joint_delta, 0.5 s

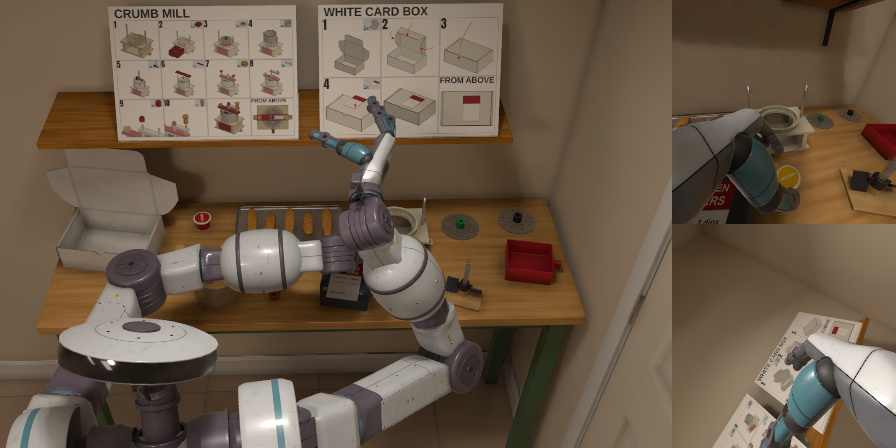R joints 86 52 10 135 31 -82 119, 627 -402 1398, 87 46 15, 45 -89 12, 119, tips 21 -14 152, 30 130 154, 6 130 155. L joints 122 -13 -88 81 44 -62 109, 665 -532 914, -4 -58 -81, -99 11 -2, 42, tips 22 -15 153, 21 -100 154, 8 -54 93. Torso joints 284. Base. Camera -604 -189 2303, 71 -11 -69, -15 -99 1

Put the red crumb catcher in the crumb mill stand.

R499500501500501501499500 L474485476472477524505501t500501500i500500500m500500500 B500500500
